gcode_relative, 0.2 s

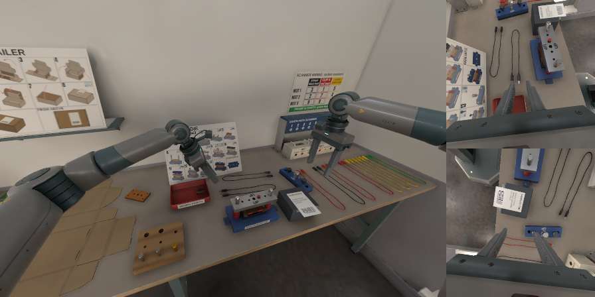R 534 -527 999, 0 0 -100, 100 5 0, 76. L 631 -102 945, 3 -46 -89, -100 -6 0, 31. Base. Camera 144 -24 1375, 84 -20 -50, -24 -97 0

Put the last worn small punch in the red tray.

T2 G91 G1 X-24.5 Y-35.1 Z4.2 A6.4 B0.3 C0.4 S31.0
